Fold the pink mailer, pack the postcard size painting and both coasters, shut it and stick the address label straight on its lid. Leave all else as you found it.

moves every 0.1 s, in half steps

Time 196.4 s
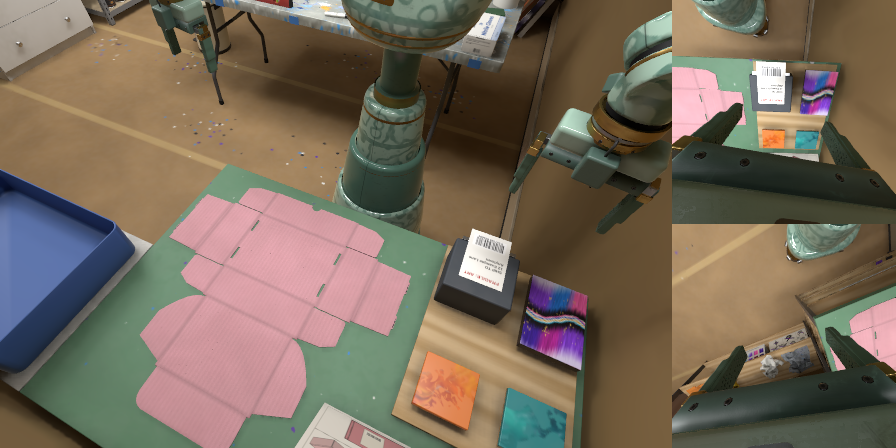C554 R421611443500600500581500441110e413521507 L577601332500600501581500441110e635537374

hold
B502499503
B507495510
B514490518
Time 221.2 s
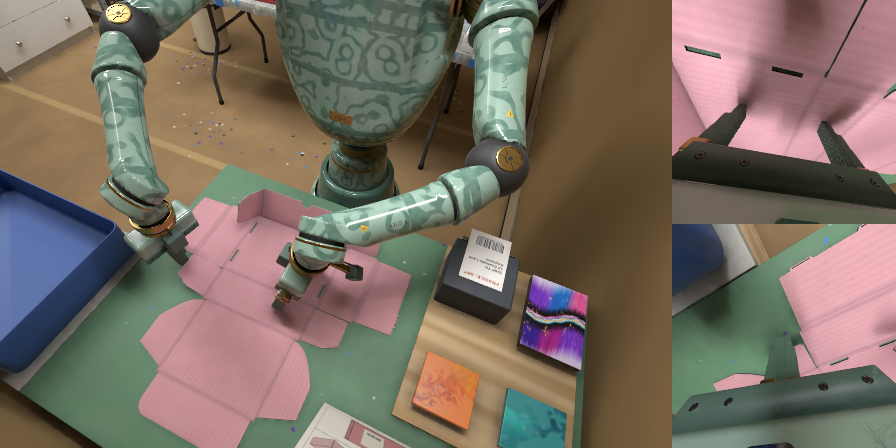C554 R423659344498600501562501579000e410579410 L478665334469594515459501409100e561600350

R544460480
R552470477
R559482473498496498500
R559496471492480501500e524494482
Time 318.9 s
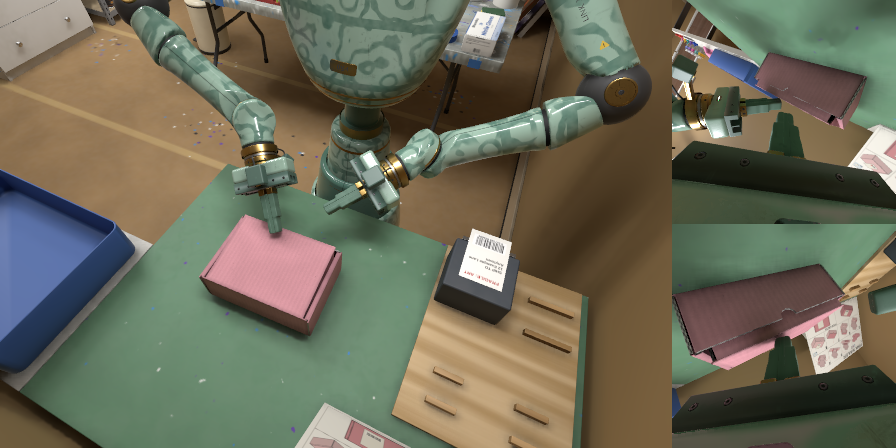C554 R472642348521557421594467501000e410576432 L495638360413535465546531417000e605582373

R503524506515500493500
R501520506508500497500
R502514504
R502508504502500500500
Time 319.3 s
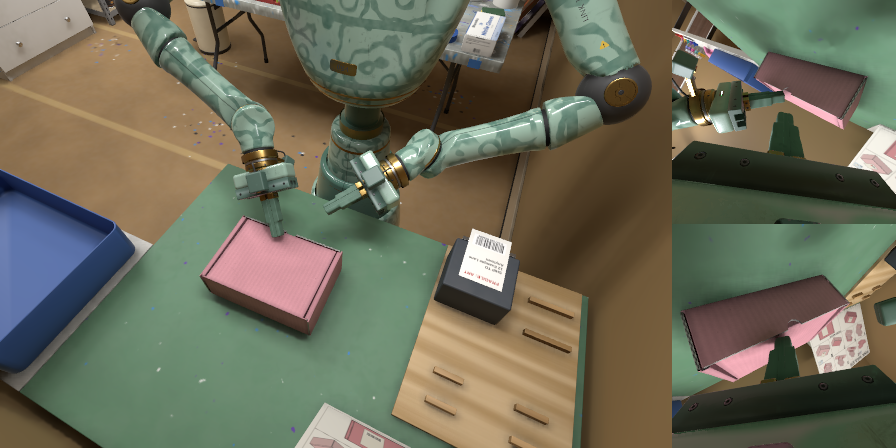C554 R472645349522561424594465499000e411576431 L495638360413535465546531417000e605582373

R502504502
hold
hold
R495476488504500498500 L526496500479502488500
R484452472510500499510e487434463 L552494499458504476510
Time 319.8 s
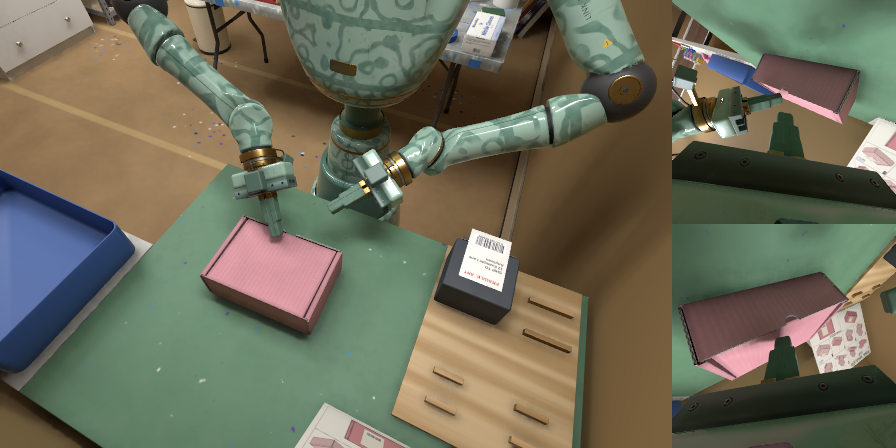C554 R472642348523562425593464498000e411575430 L499638360415536463546520414000e606581373

R461446460525498510507 L568492498445504469509
R439456460538496522514 L572490499439504466512
R433472468542498526500 L566492498444504471500
R434482472538500528500 L556492499452504476500e526482506
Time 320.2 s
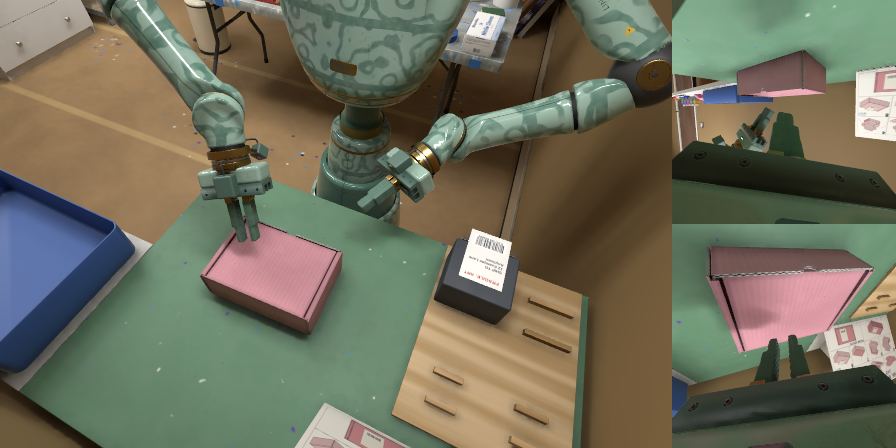C554 R460635340513582444598480493014e414547414 L514636360421537450542473413009e614575375

R436484474536500527500e565414446 L552492501456504476516
R440484474534498525500e551454466 L564492500448504471500
R451488482530498521500e532496481 L581494497441502467505
R471494491521498514500 L601494497439500460500
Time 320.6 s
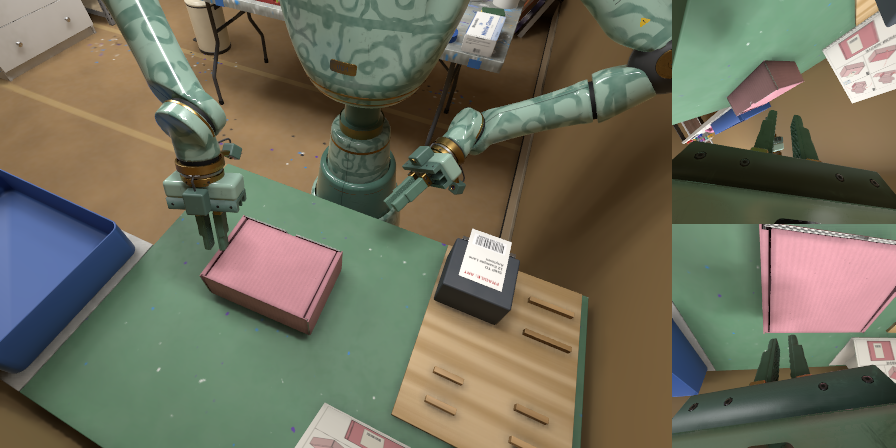C554 R448633335498593464600499492014e424536407 L529635360428532439528433431021e620571377

L615496496444496455504
L625498493454492454500
L627502491462488456505
L629506490470484459500
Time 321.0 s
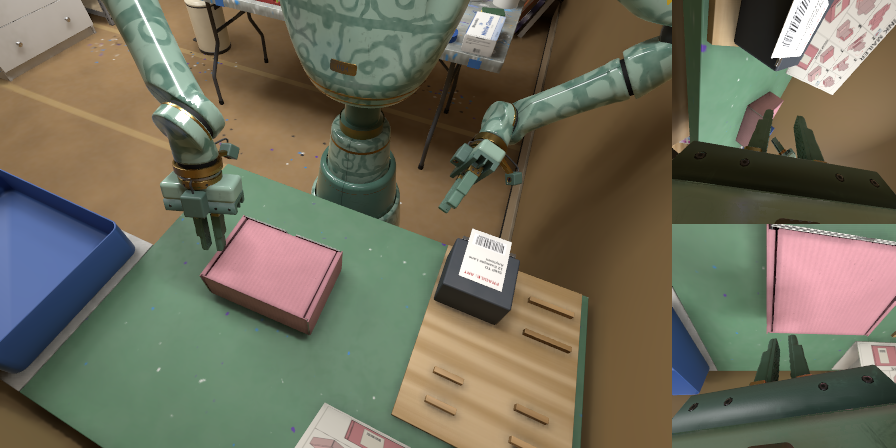C554 R448633335497594466600500492014e425537406 L556635358443532424503409459030e631562384

L625508489477482462500
L611508490483482466500
L587506492488486475500
L549504496493492485500
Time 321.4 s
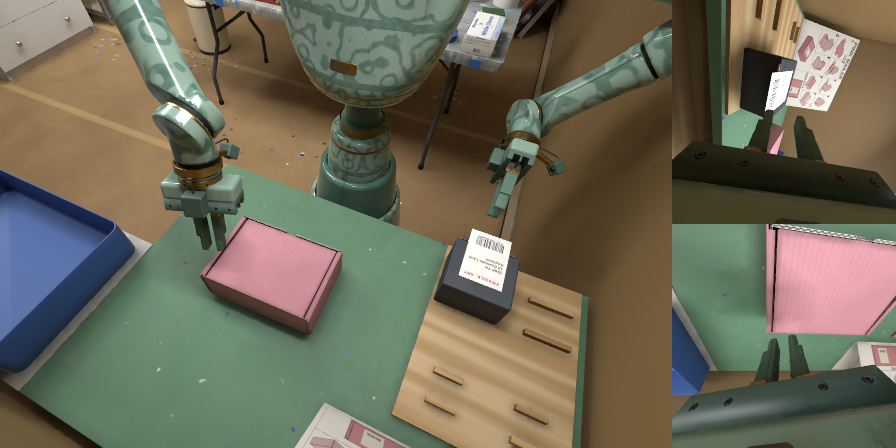C554 R448633335497594466600500492014e425537406 L578636357459534416486406469030e636556388

L516502497
L500500500500498500500
hold
hold
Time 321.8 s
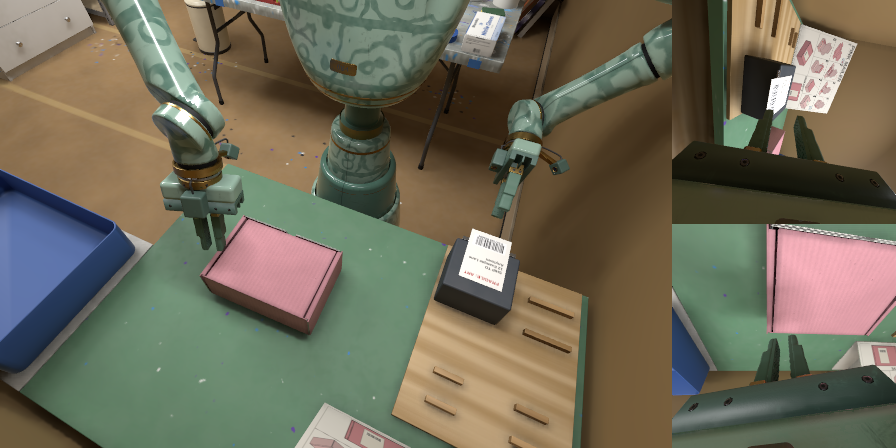C554 R448633335497594466600500492014e425537406 L578636357460534415485406469030e636556389

L500500500
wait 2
L502520496483498509500e477546490
L503540494466498517504
L501546492458500520500
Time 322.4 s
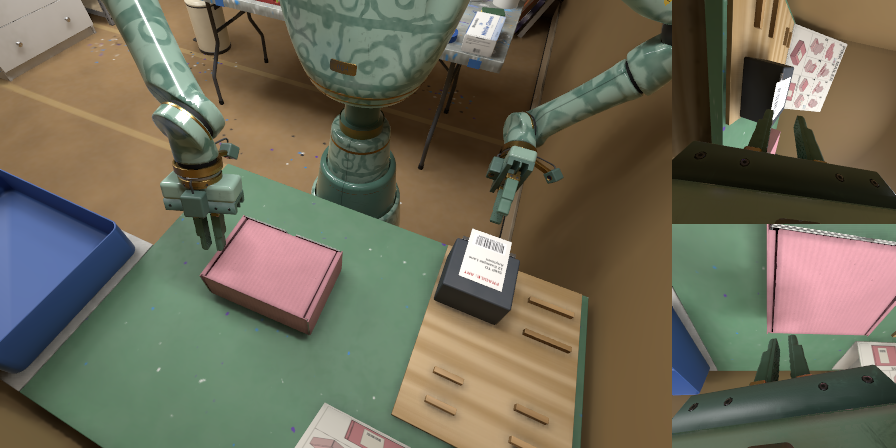C554 R448633335497594466600500492014e425537406 L579640356459521411491402481034e632565387

R500498500 L499542492460500518500
L491526483475500512500
L487508471492500503494
L483498462
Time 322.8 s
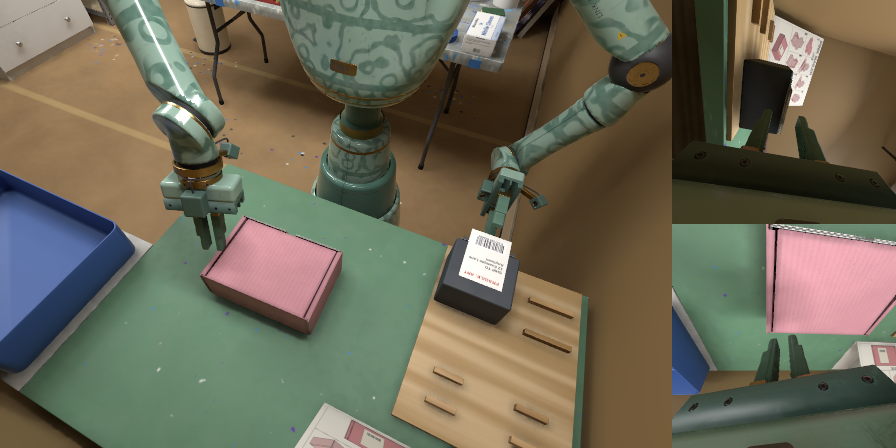C554 R448633335497594466600500492014e425537406 L577646352457499410501400501034e624579390

L483498464500498500484
L490498479
L497498494500500500482
hold
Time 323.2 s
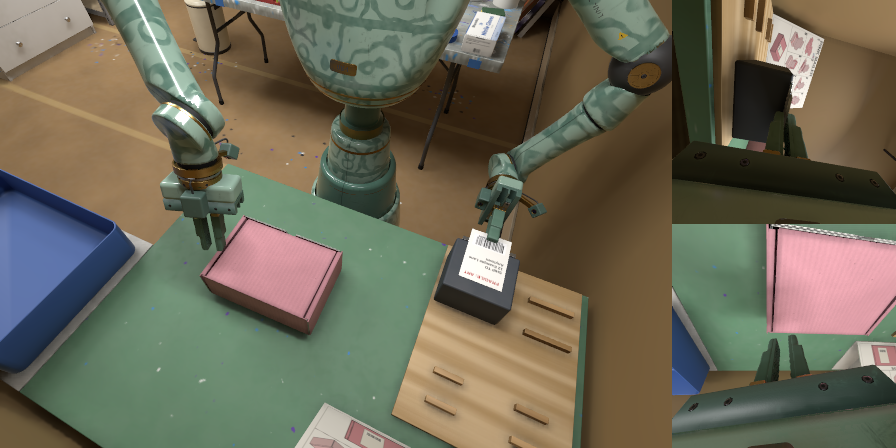C554 R448633335497594466600500492014e425537406 L575645346458499409501400501000e623579388

hold
hold
L508492519
L515476535
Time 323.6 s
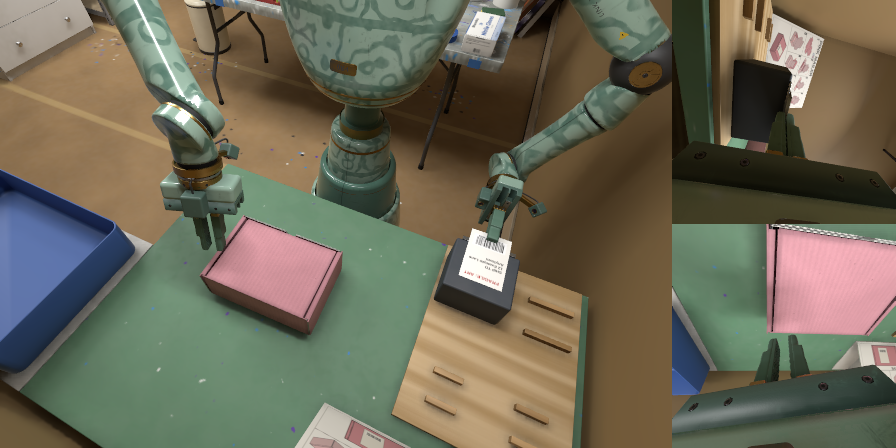C554 R448633335497594466600500492014e425537406 L575645347458499409501400501000e624578388

L515440537
L498412524500500500500e537436491
L455422510e516458483
L409444502500500500500e490496481
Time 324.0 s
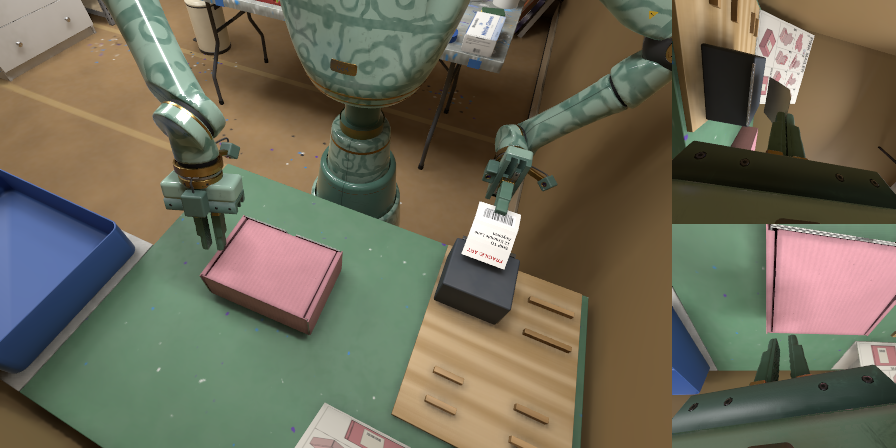C554 R448633335497594466600500492014e425537406 L573631353458500409500400500000e630568387

L380466495502498498500e466528477
L370480494e448548475
L368484494e436556474
L368488492502500500500e426560475
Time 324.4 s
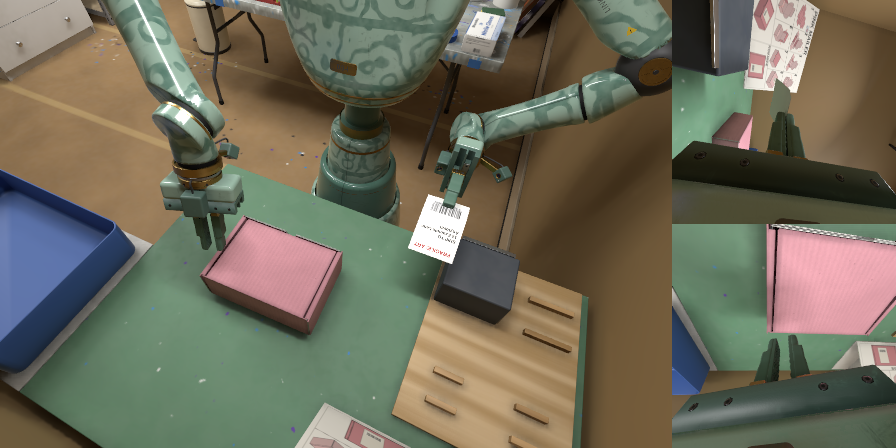C554 R448633335497594466600500492014e425537406 L546625351459502409499400499000e620577382

L368492492e416560478
L364496494e403560481
L366502492500500500500e395556488
L366508492500498500500e388550494
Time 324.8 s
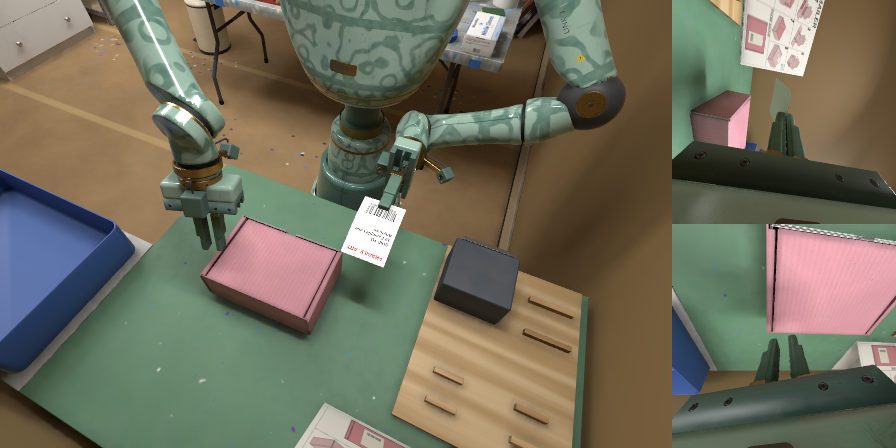C554 R448633335497594466600500492014e425537406 L517625349460502409499400498000e599590378

L370512492e384542499
L368516492500500500500e379534505
L368518492498500500500e377526511
L374518493e378518517
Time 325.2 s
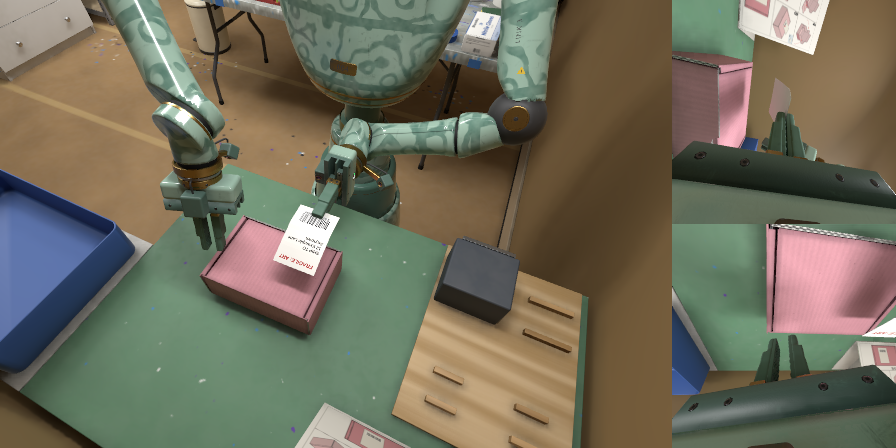C554 R448633335497594466600500492014e425537406 L488628347461500408500400500000e573598379

L392516494500500502500e394508520
L418514497e416500518
L456508498
L488504499
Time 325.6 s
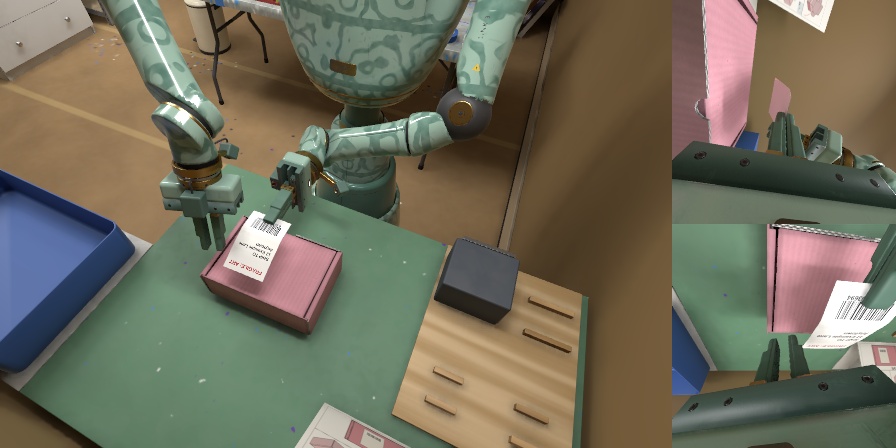C554 R447633335497594466600500492014e425537406 L470630346461499408501400500000e555599383

hold
hold
hold
hold
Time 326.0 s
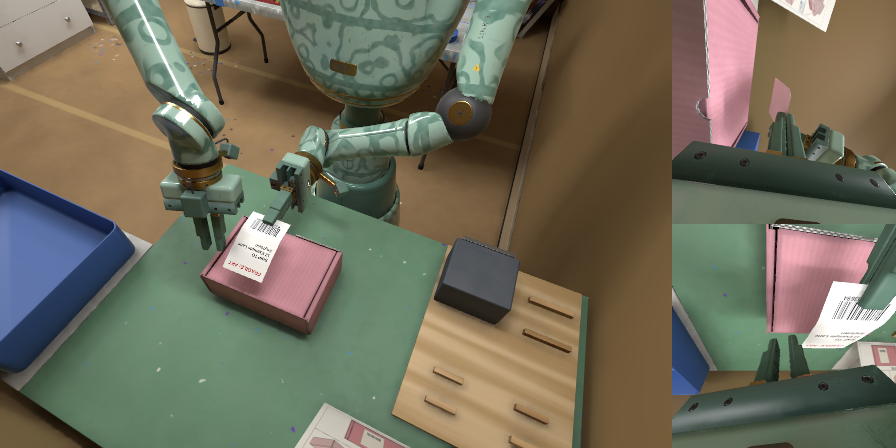C554 R448633335497594466600500492014e425537406 L470631345461500408500400500000e555599382

hold
L500524500506498497500
R504500496 L500550500515498493500
R531506473e521534494 L498560500517498491500
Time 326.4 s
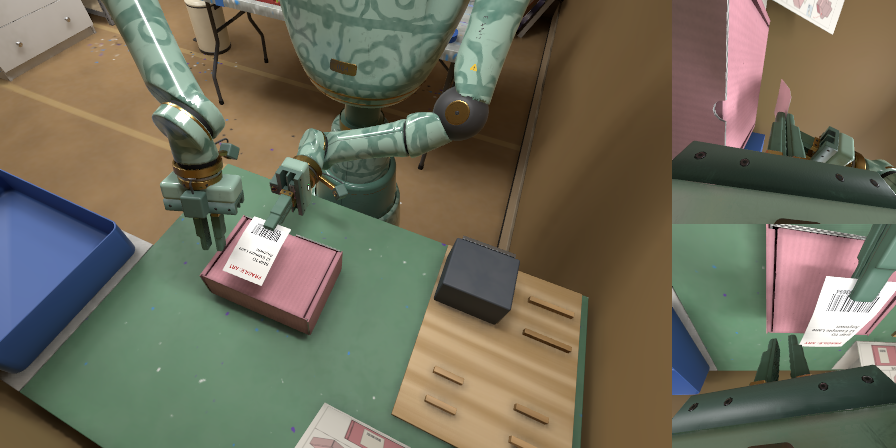C554 R448633335497594466600500492014e425538406 L470636345462505408498400495000e554599384

R559518449500498500500e550572484 L498554500517498493500
R569546452e574586483 L500532500
R561568465e588586486 L502512500504500498500
R538562483
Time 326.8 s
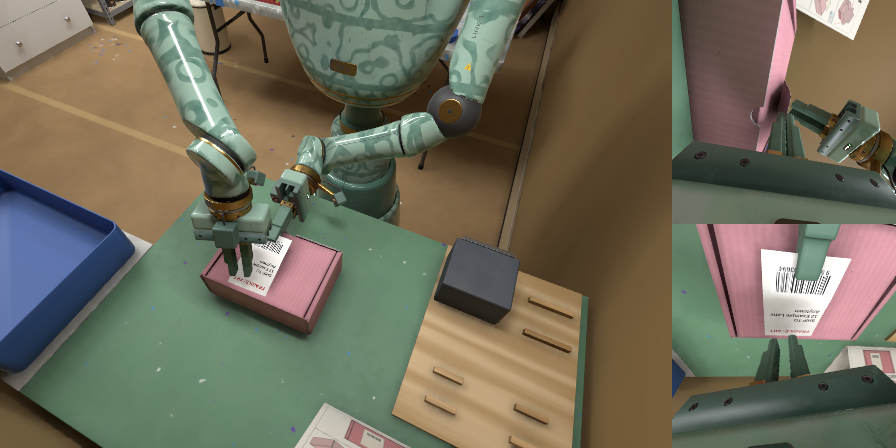C554 R460642326497594467600500493014e439554403 L470644345463513408495401487000e552600386

R514542495
R502520500
R500512500 L500498502500500500514
L500496502
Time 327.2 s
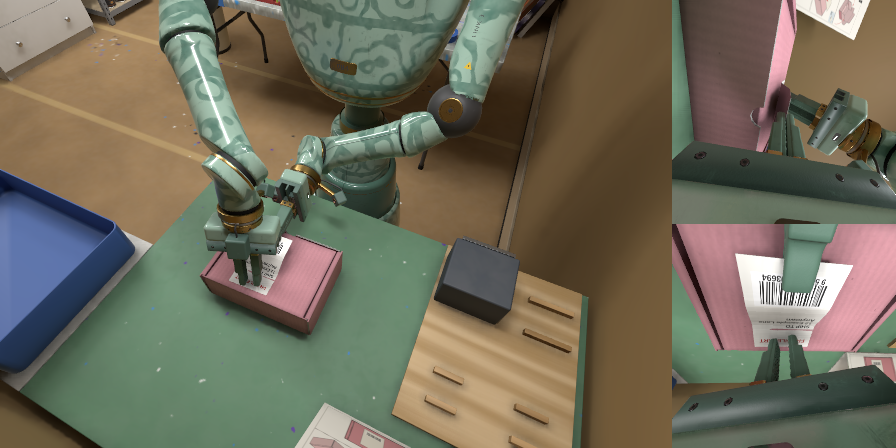C554 R462646325497594466600500493014e444559403 L470643345463514408495401487002e552600385

L500492502
hold
L500498500
L507500517
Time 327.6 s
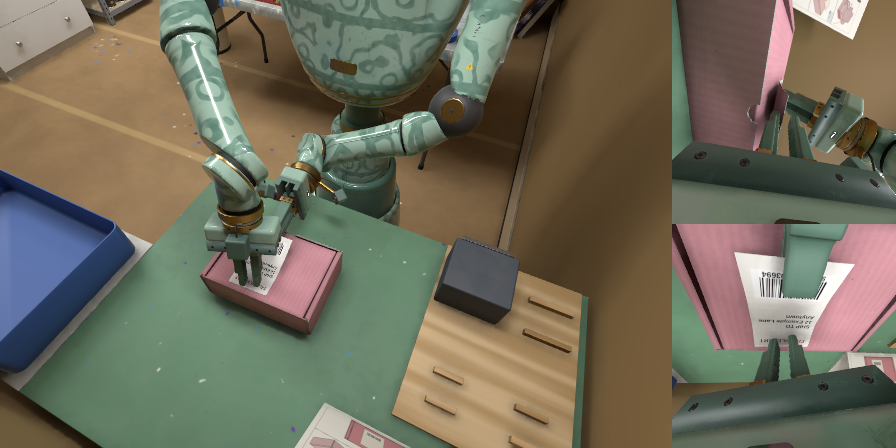C554 R462646325497594466600501493014e444559403 L470642346463514408495401487014e553600385

L519498534498500502500
L539482532492500503500
L559462515483500507513
L578440499481500508500e579494471
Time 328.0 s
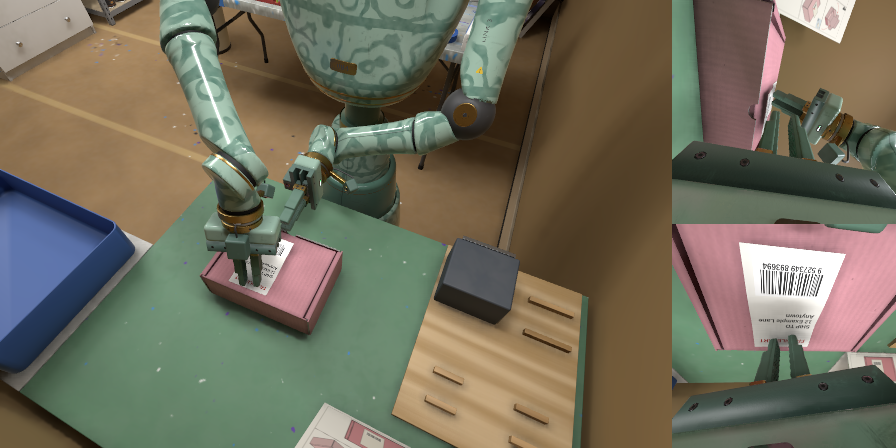C554 R462646325497594466600501493014e444559403 L477638352462508408497400493016e561602386

L590426486485500507524
L578430479492500503500
R500508500 L560444481
R500496500 L531468489
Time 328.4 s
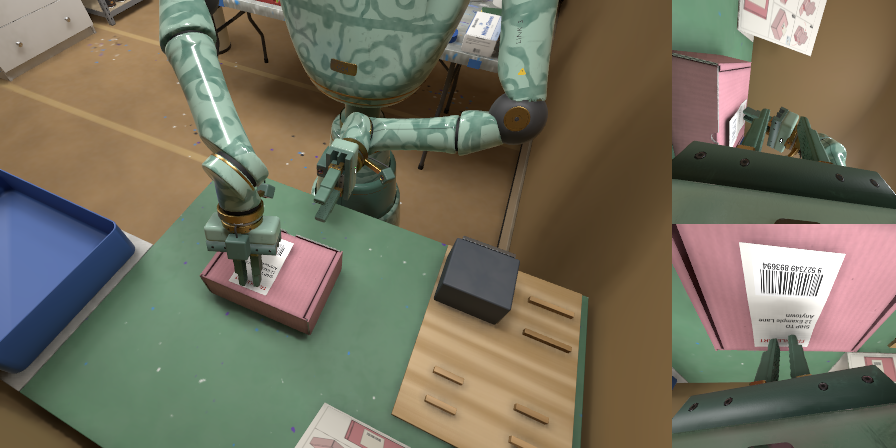C554 R462646325497594466600501493014e444559403 L494625349462501408500400499040e579598379

R502484504500500498526 L509488493
R513486533 L500496498
R525496560500500500500e453470506
R522510550
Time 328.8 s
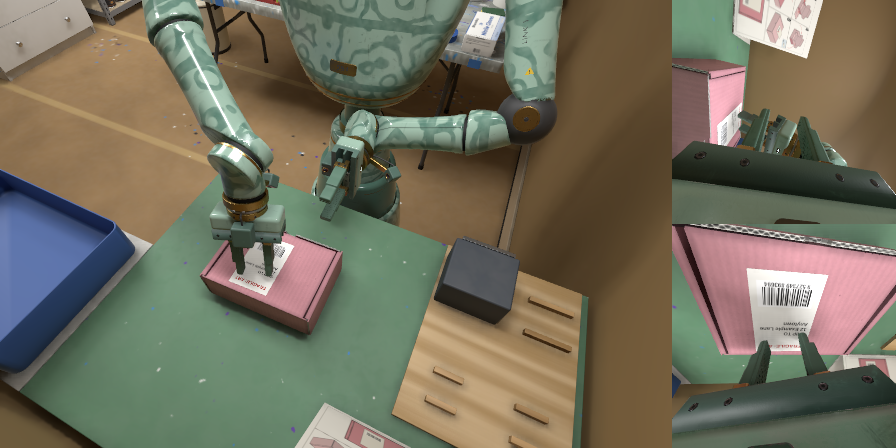C554 R465644331497594466600500493040e437554404 L495623348462500407500400500040e580597379

R510518521
R504518504
R500506502
R500496502
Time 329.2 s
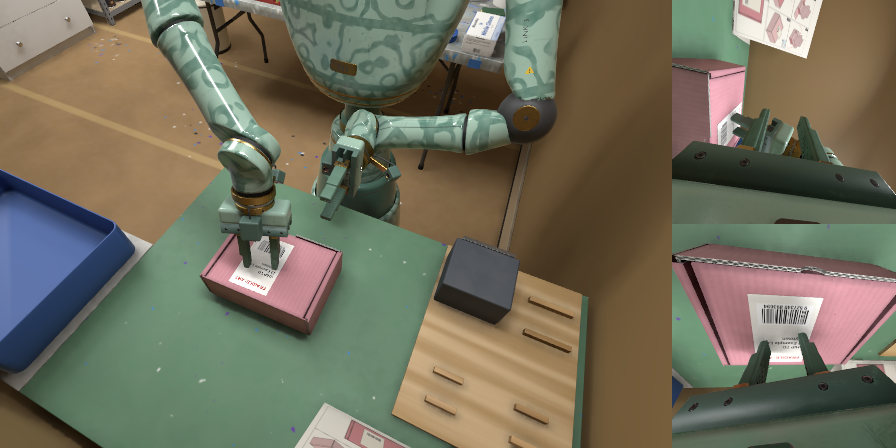C554 R466646334497594466600501493040e436554404 L495623348462500407500400500040e580597379

R503484508
R513486533
R523498556e469494511
R518512544e479512512
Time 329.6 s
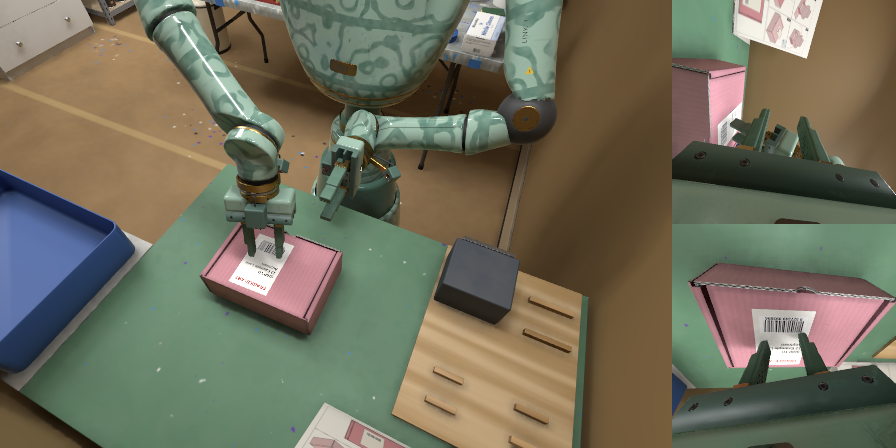C554 R469645340497594466600500493040e432552405 L495623348462500407500400500040e580597379

R507518517
R502516504
R502504502
R498478504
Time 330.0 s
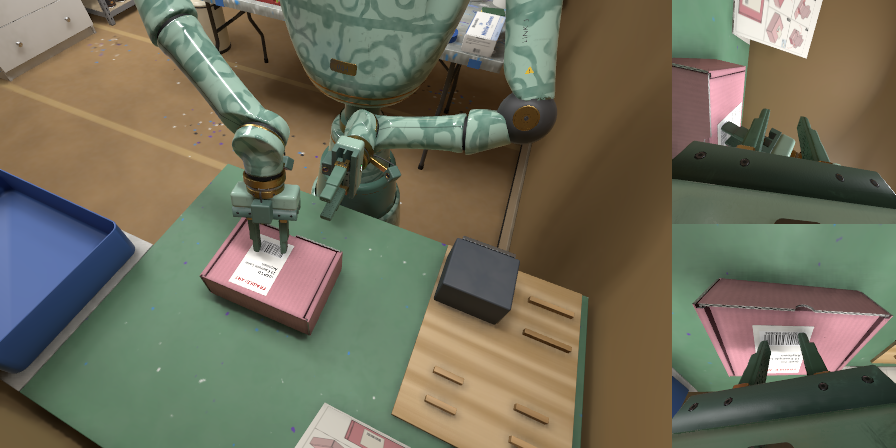C554 R469647342497594465600501493040e431554406 L495623348462500407500400500040e580597379

R489448509500500500508
R461430527500500500500
R435430548500500498507
R418434559e411434550
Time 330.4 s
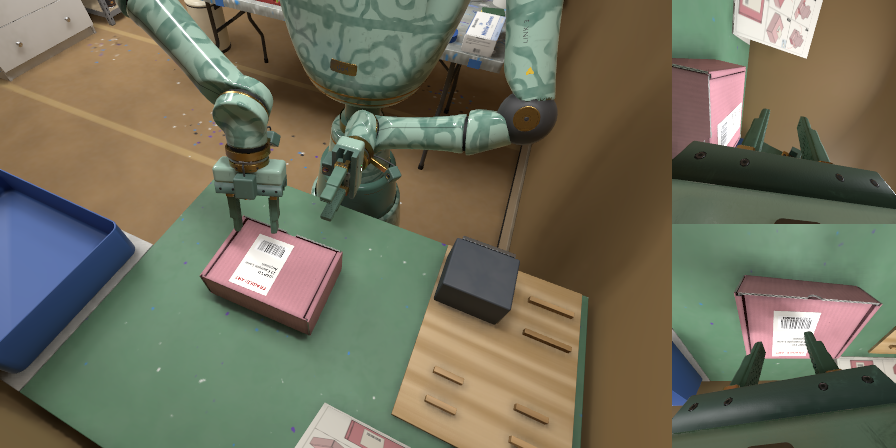C554 R462634348497594465600500493055e419543410 L495623348462500407500400500040e580597379

R416442559502500500505
R429450550
R448464539
R472482522
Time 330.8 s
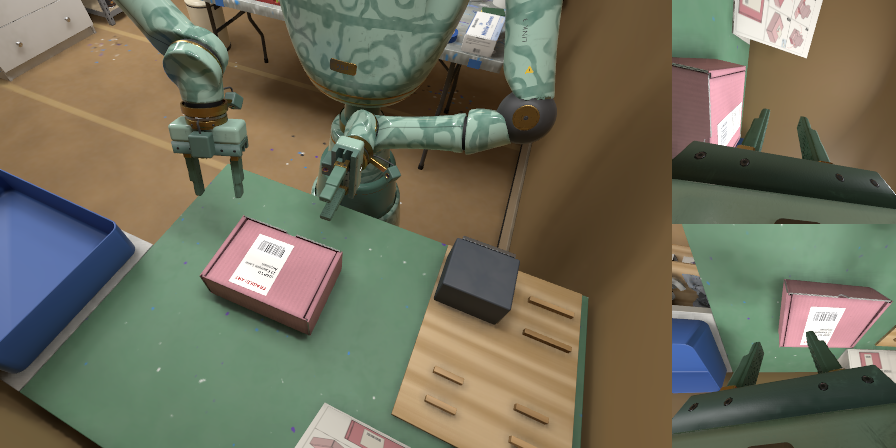C554 R447623359497594466600500493060e405533421 L495623348462500407500400500040e580597379

R489494507
hold
hold
hold
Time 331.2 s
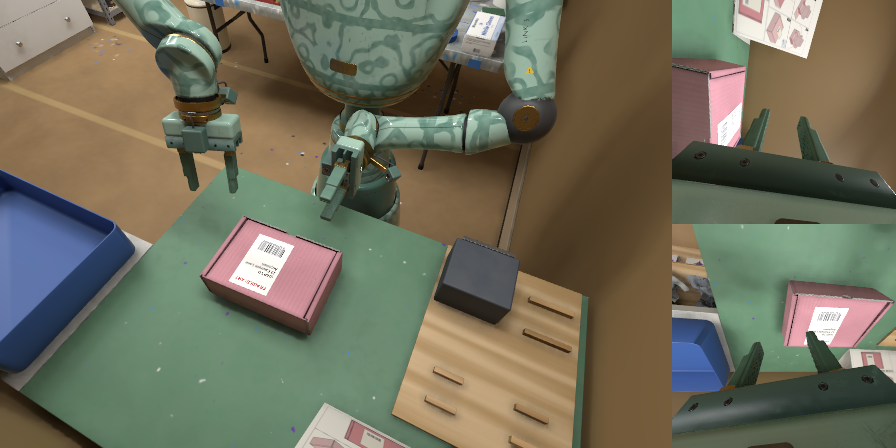C554 R445623359497594466600500493060e404532422 L495623348462500407500400500040e580597379

hold
hold
hold
hold
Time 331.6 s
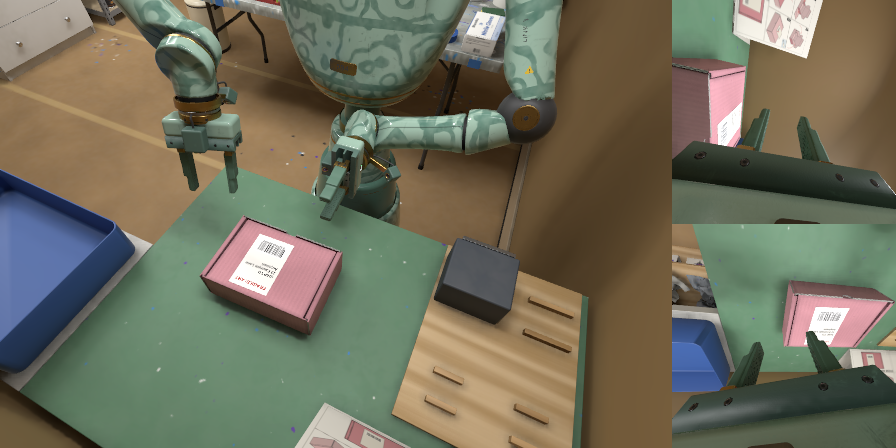C554 R445623359497594466600500493060e404532422 L495623348462500407500400500040e580597379

hold
hold
hold
hold
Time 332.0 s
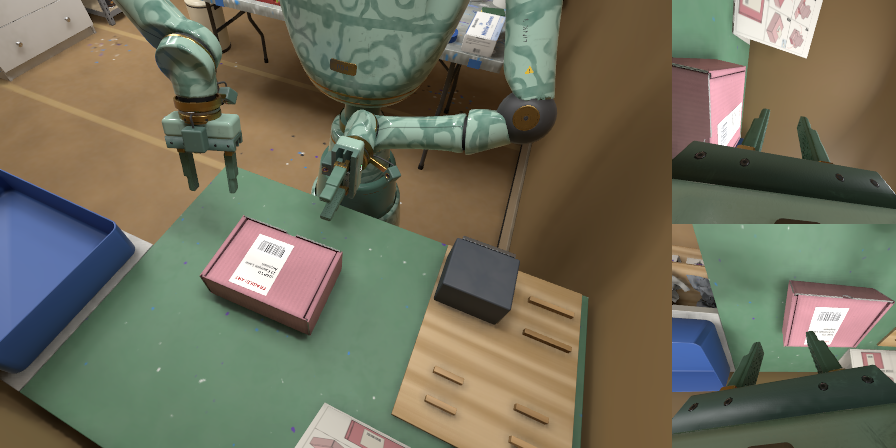C554 R445623359497594466600500493060e404532422 L495623348462500407500400500040e580597379

done
